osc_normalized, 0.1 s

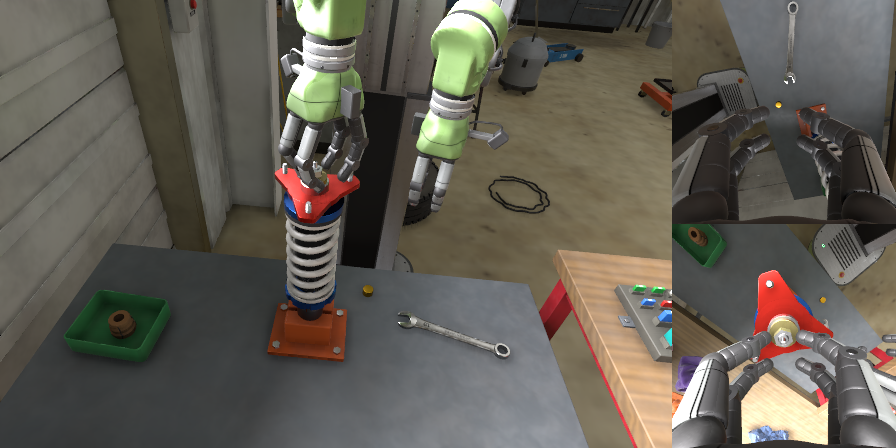R 599 -55 407, 0 0 -100, -76 66 0, 26, tips 18 -21 147, 18 21 146, -18 21 147, -18 -21 147. L 491 111 322, 0 0 -100, 98 -20 0, 33, tips 18 24 146, 18 -24 147, -18 -24 146, -18 24 146. Base. Camera 1073 21 726, -75 -8 -65, -16 98 6

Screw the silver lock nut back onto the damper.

[-0.023, 0.010, -0.001, -0.001, -0.001, 0.347, 0.58, 0.000, 0.000, 0.000, 0.000, 0.000, 0.000, 0.000, 0.000, 0.000, 0.000, 0.000, 0.000, 0.000, 0.000, 0.000, 0.000, 0.000, 0.000, 0.48, 0.000, 0.000, 0.000, 0.000, 0.000, 0.000, 0.000, 0.000, 0.000, 0.000, 0.000, 0.000, 0.000, 0.000, 0.000]
